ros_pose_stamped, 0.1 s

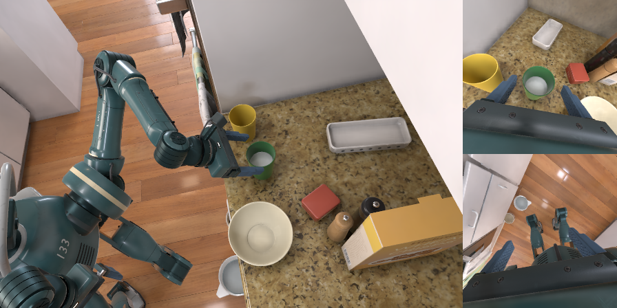R 286 39 123, 0 0 -100, 0 -100 0, 110. L 367 492 122, 45 62 -64, 81 -58 1, 89. Camera 608 222 797, -36 32 -88, 81 57 -13
right_pose: {position: {x: 0.2860, y: 0.0385, z: 0.1235}, orientation: {x: -1.000, y: 0.000, z: 0.000, w: 0.000}}
right_gripper: {position: 0.1100}
left_pose: {position: {x: 0.3671, y: 0.4916, z: 0.1224}, orientation: {x: -0.804, y: -0.418, z: -0.378, w: 0.189}}
left_gripper: {position: 0.0891}

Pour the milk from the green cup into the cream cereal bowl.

right_pose: {position: {x: 0.2859, y: 0.0385, z: 0.1235}, orientation: {x: -1.000, y: 0.000, z: 0.000, w: 0.000}}
left_pose: {position: {x: 0.3661, y: 0.4916, z: 0.0964}, orientation: {x: -0.804, y: -0.418, z: -0.378, w: 0.189}}
left_gripper: {position: 0.0851}
